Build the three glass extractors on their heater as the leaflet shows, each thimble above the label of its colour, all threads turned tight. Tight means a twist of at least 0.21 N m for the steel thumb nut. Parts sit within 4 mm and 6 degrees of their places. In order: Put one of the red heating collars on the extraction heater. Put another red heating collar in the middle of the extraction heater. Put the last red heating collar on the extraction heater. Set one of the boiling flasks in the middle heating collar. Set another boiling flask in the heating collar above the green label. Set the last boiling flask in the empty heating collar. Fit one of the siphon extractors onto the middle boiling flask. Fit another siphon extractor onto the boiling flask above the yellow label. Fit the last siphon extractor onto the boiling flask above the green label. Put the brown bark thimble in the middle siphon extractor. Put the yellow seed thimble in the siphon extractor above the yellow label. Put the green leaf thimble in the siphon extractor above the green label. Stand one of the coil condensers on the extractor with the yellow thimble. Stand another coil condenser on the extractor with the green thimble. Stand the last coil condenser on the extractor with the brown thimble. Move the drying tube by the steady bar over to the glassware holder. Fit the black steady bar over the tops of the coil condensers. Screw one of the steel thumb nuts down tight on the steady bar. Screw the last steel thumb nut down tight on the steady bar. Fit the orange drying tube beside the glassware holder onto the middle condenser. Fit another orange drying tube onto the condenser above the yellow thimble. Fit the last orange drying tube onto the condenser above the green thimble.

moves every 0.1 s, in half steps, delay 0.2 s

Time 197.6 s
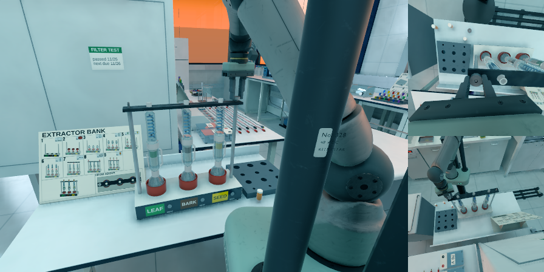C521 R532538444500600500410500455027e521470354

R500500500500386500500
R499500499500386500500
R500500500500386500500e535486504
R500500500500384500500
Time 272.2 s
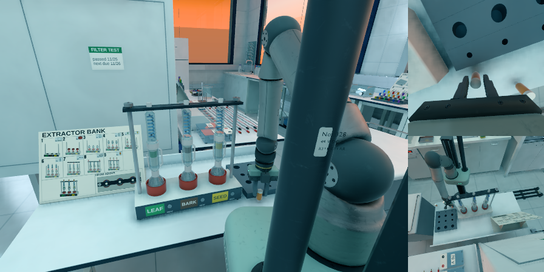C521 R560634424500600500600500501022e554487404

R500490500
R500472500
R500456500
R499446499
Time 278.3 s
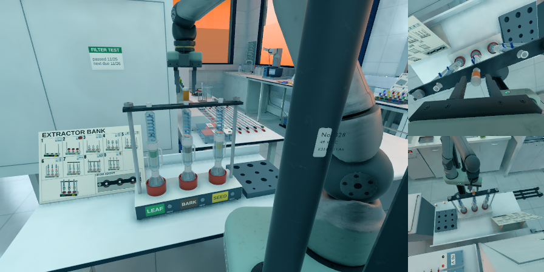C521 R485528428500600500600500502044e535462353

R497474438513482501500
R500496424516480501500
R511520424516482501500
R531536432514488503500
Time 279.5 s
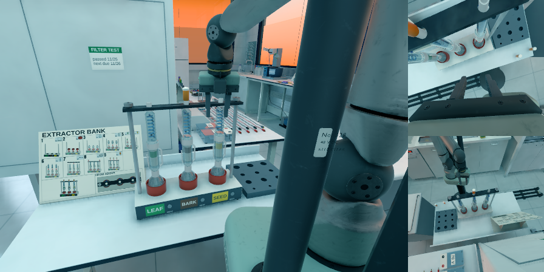C521 R514546403500598517600500501044e575453336

R595570516494528500500
R595572516494528500500
R593572517497526500500
R595570516497526500500
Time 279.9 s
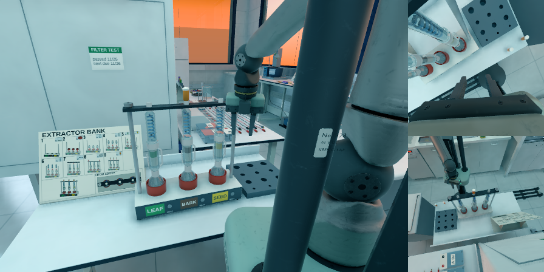C521 R536561407502599513598500481044e578454336

R595570516496528501500
R593570517496528501500
R593572517497526500500
R595572516497526500500
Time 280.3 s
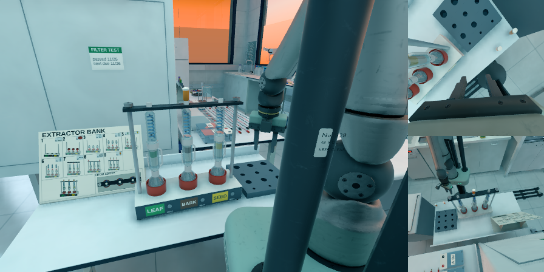C521 R556577410503599510592501461044e568454341

R596570517499528501500
R596570520499528501500
R596570523500530500500
R596568523503532497500
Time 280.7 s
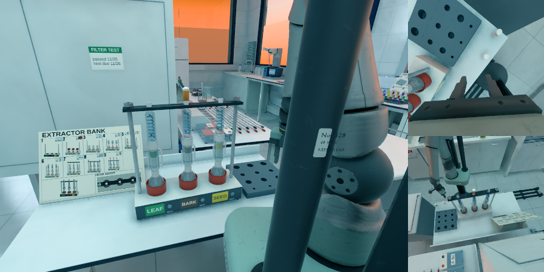C521 R577593414504600507582500442044e555459360

R595564524504532496500
R590560526506532494500
R578550527507528493500
R562538523506524492500
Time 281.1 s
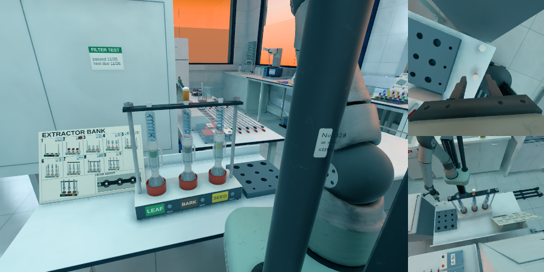C521 R599608419508599507565500424044e562469384

R542524517504516493500
R525514511504510496500
hold
R501500501
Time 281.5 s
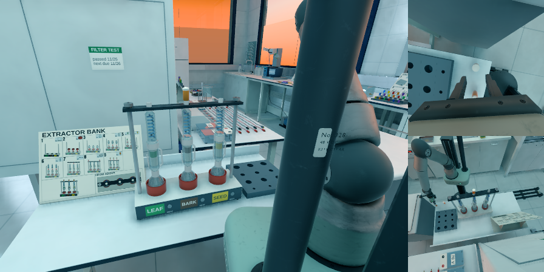C521 R611616423514599508553500415044e571476395

R500500500
hold
hold
hold
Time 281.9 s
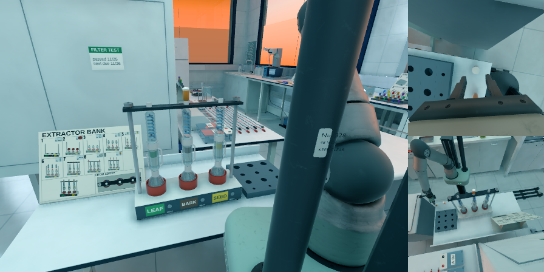C521 R612617424514599509551500414044e573477395

R504528504
R510556507
R513566507
R508558506501500499500
R504544504
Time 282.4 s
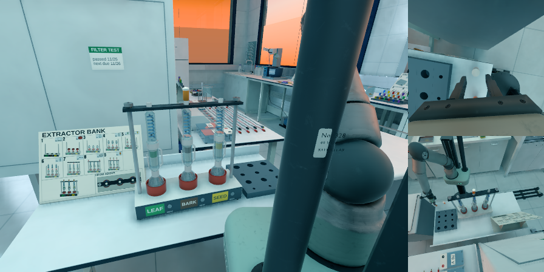C521 R613623424514599509551500414044e578481399

R504528504
R501514501
hold
hold
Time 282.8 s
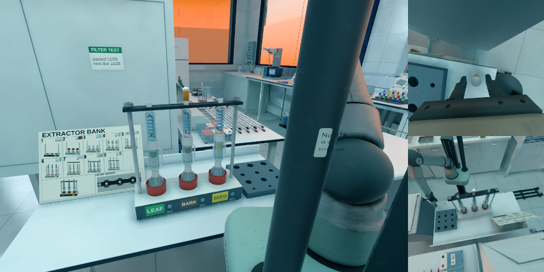C521 R614633426515598509551500414044e589488403

hold
R500500500500500500460
R500500500500500500460
R500500500500500500467
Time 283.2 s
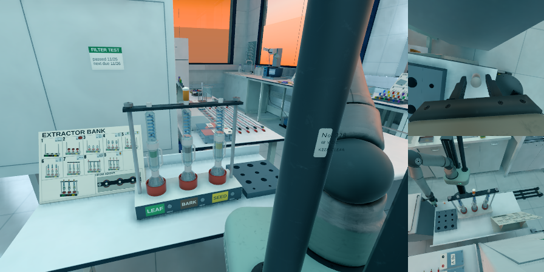C521 R614634425515598509551500414044e590488403

hold
R501488499
R501470499
R499454501
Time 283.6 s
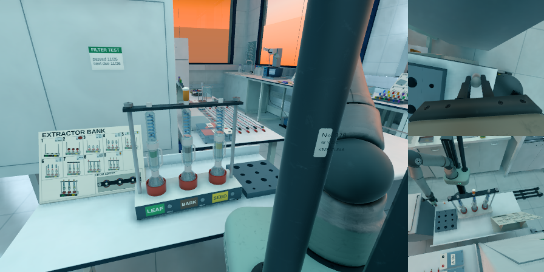C521 R614633425515598509551500414022e590488403

R499446501
R490432504500494500500e414464476
R479412510500486500500e401456460
R466398517499478499500e405450442
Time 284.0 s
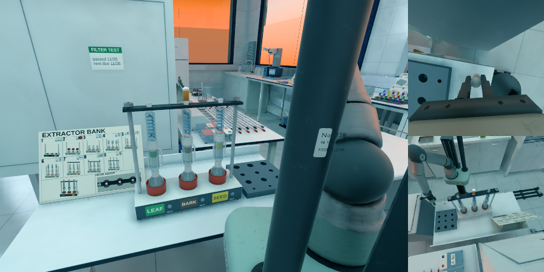C521 R614620426514598510553501415022e576480398

R456396521499470499500
R450396527499466499500
R448396527499464499500
R446396528500464500500
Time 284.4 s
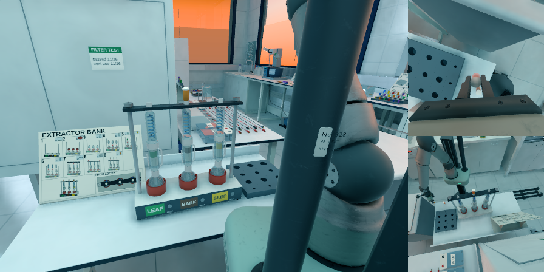C521 R606600430513598512567501426022e562471387

R448396527499464501500
R445398524500466500500
R441398523500466500500
R438398520499466499500
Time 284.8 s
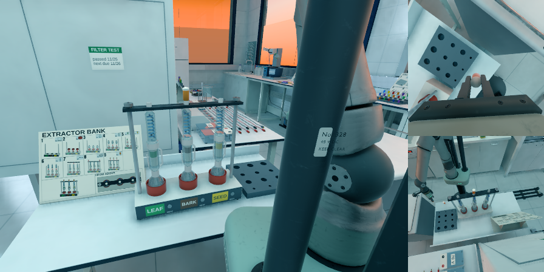C521 R592574436508598516586501449022e556459364

R434400516499468499500
R429404508500472500500
R426406503500474500500
R421410497500476500500
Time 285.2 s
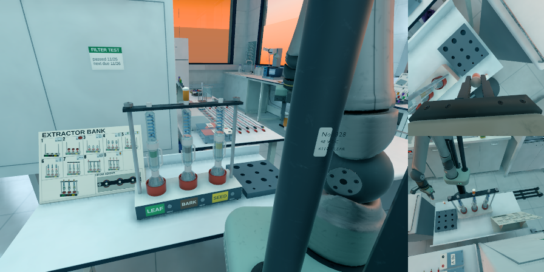C521 R580555439506598517595500469022e561455352

R415416491500478500500
R411422487500480500500
R405428487499482501500
R401436489499484501500
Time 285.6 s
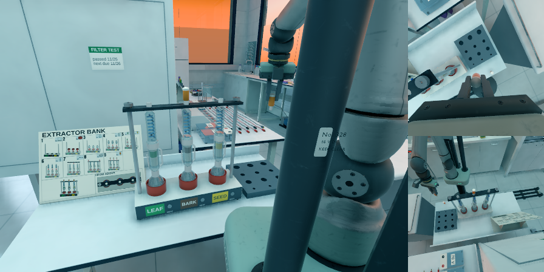C521 R559533437502598518599500488022e571453340

R394446493500486500500
R390460500500490500500
R388478510500494500500
R400496515500494500500
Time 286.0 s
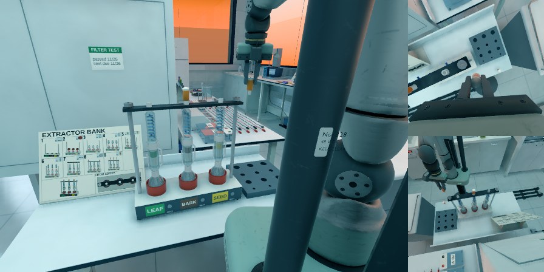C521 R539521435501598518600500498022e570453340

R418510514e441510523
R445518510
R470520507
R492516503
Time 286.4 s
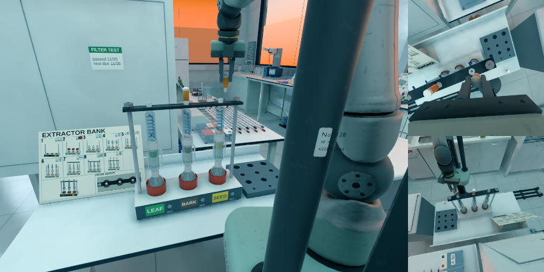C521 R519521438500598517600499501022e557455345

hold
hold
hold
hold
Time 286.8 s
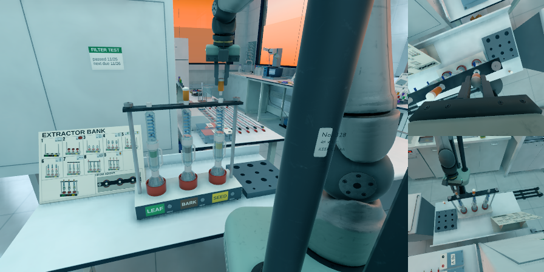C521 R516524439500598518600500501022e554456346

hold
R501502501
R500504503
R500506503499498501500
R501506501
R501508501
R500510500
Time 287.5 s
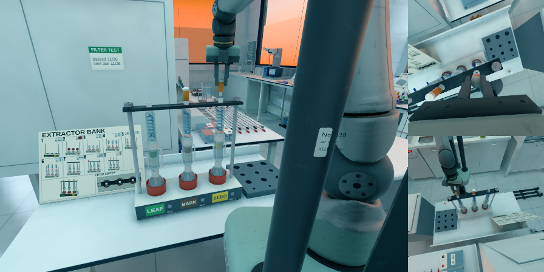C521 R517525439499599517600500502022e553456347

R500510500
R500510500
R500510500
R500510500
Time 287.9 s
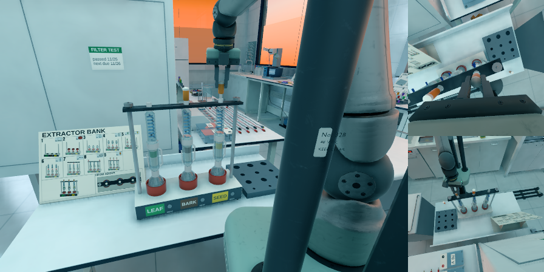C521 R517527439499599517600500502022e553456347

R500510500
R500510500
R500510500
R500510500
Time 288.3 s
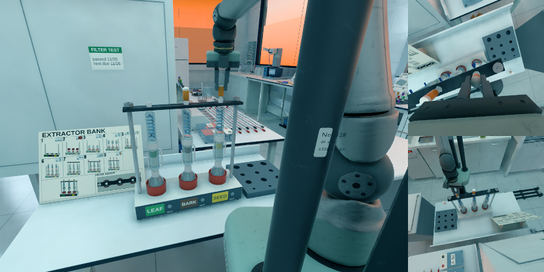C521 R517529439499599517600500502022e552456347

R500508500
hold
R501502499
hold
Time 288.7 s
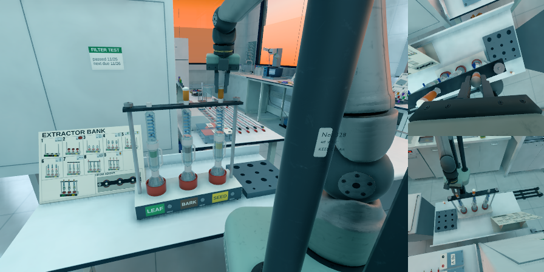C521 R517531439499599517600500502022e552456347

R500502500
R499502501500500500522
hold
hold
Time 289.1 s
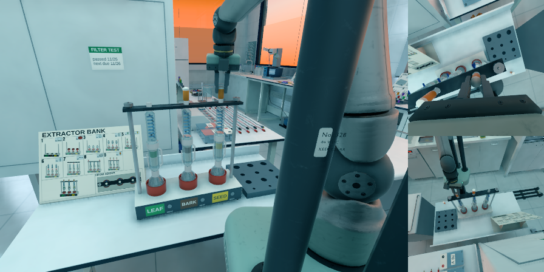C521 R517531439499598517600500502023e552456347

hold
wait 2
R501474490
R504450479497502500500
R509450460494502500500
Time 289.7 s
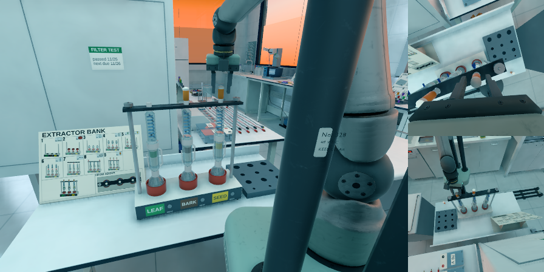C521 R517531439499598517600500502044e552456347

R510466445492500500500
R516492428489500500500
R526522421486502500500
R538554428487504499500
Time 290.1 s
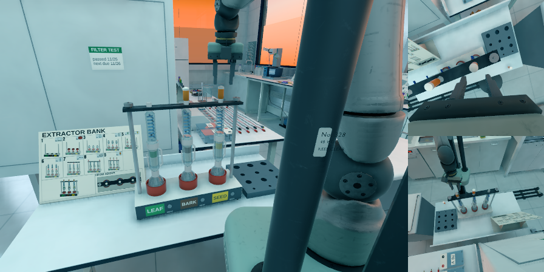C521 R518522431499599514600501501044e560454343

R554574441490504499500
R564586459
R571592475497502500500
R572594484e523502497
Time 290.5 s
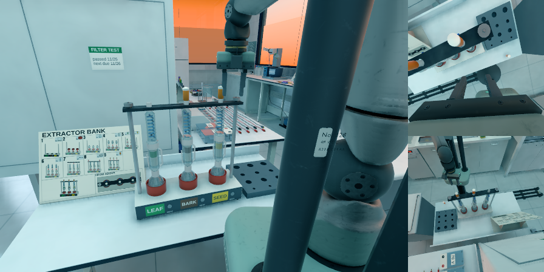C521 R527532415500600505600500499044e573453337

R574592492500502500500
R575594496503504500500
R574594500
R574594503503502500500
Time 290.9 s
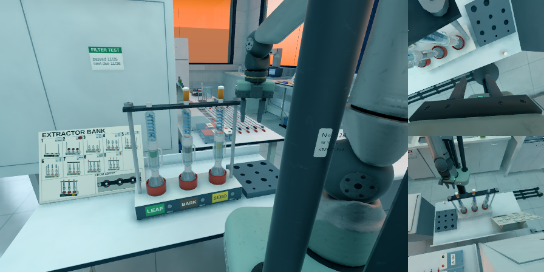C521 R543553411500600504600500498044e578454336

R574594503503502500500
R575594501
R572594504
R571592506
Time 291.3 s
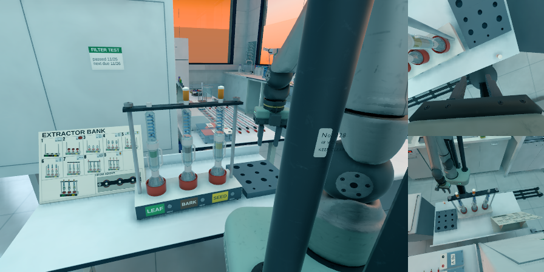C521 R559574411499600506600501495044e567454342

R568588506499498499500
R565588506499496499500
R562588506496494499500
R555578507494494500500e538548600
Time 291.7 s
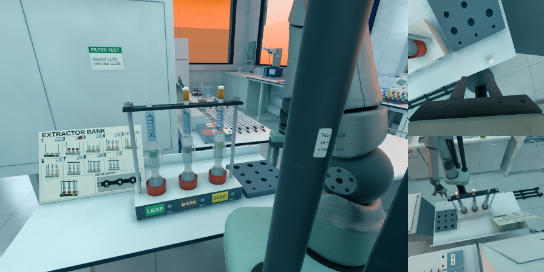C521 R576597413500600505600500496044e555463371

R544566507494494500500e538544581
R531548503497494500500e532534555
R520530503497496500500e523522531
R510514501e511510514
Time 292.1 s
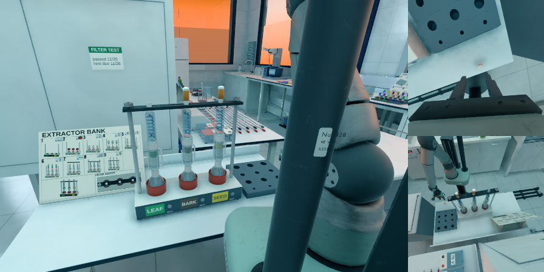C521 R587612414500600501600500500044e562471387

Re504502504
hold
hold
hold
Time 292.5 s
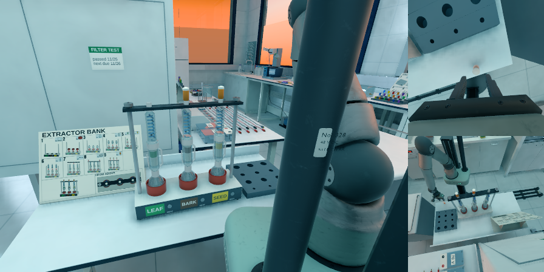C521 R589617414500600500600500502044e565474391

R501528499
R501558499
R500568500
R499560499
R500544500
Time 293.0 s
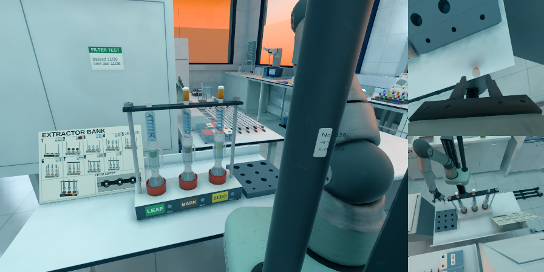C521 R590623414500600500600500501044e570478396

R501528501
R500514500
hold
hold
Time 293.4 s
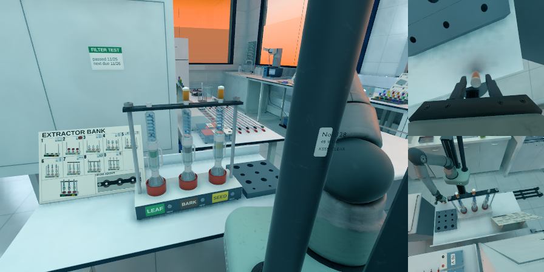C521 R590634414500600500600500501044e582486403

hold
R500498500500500500460
R500500500500500500460
R500500500500500500470
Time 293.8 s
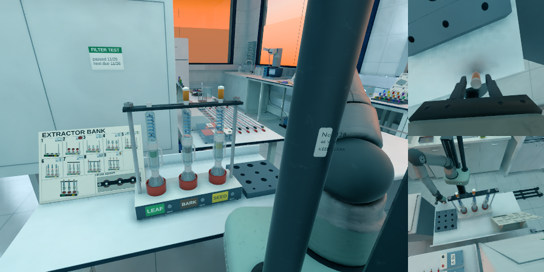C521 R590634414500600500600500501044e582486403

hold
R500490500
R500470500
R499452499
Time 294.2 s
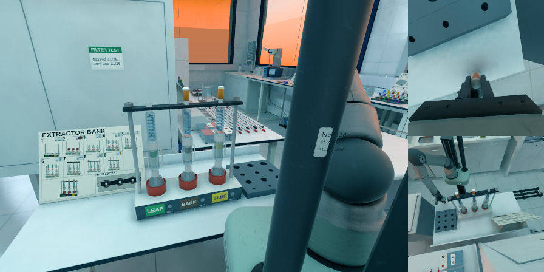C521 R590634414500600500600500501022e582486403

R497442500e431460465
R489428500e418454449
R472410497e408444425
R458398494500498500500e412440404
